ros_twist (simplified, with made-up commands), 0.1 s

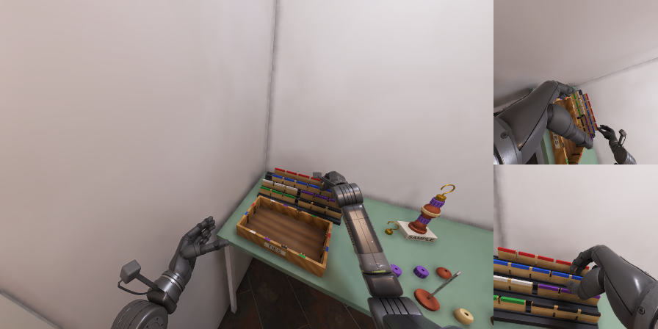R 530 -545 1037, 59 -8 -80, 47 -77 42, 20, tips 15 29 124, 24 64 125, 6 65 125, -10 40 66, -21 39 59. L 392 -47 1099, 24 -96 13, -94 -20 27, 96, tips 15 12 123, 21 -106 124, 4 -106 125, -13 -107 122, -28 -104 102. Base. Camera 77 -31 1489, 82 -28 -50, -32 -95 0

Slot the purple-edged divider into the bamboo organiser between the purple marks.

right_twist: {linear: {x: 0.026, y: -0.076, z: -0.145}, angular: {x: 0.00, y: 0.00, z: 0.00}}
right_gripper: {position: 0.020}
right_thumb: {thumb_x: 0.000, thumb_y: 0.000, thumb_z: 0.000}
right_index: {index_x: 0.000, index_y: 0.000, index_z: 0.000}
right_middle: {middle_x: 0.000, middle_y: 0.000, middle_z: 0.000}
right_ring: {ring_x: 0.000, ring_y: 0.000, ring_z: 0.000}
right_little: {little_x: 0.000, little_y: 0.000, little_z: 0.000}
left_twist: {linear: {x: 0.000, y: 0.000, z: 0.000}, angular: {x: 0.00, y: 0.00, z: 0.00}}
left_gripper: {position: 0.096}
left_thumb: {thumb_x: 0.000, thumb_y: 0.000, thumb_z: 0.000}
left_index: {index_x: 0.000, index_y: 0.000, index_z: 0.000}
left_middle: {middle_x: 0.000, middle_y: 0.000, middle_z: 0.000}
left_ring: {ring_x: 0.000, ring_y: 0.000, ring_z: 0.000}
left_little: {little_x: 0.000, little_y: 0.000, little_z: 0.000}
cmd_vel: {linear: {x: 0.000, y: 0.000}, angular: {z: 0.00}}
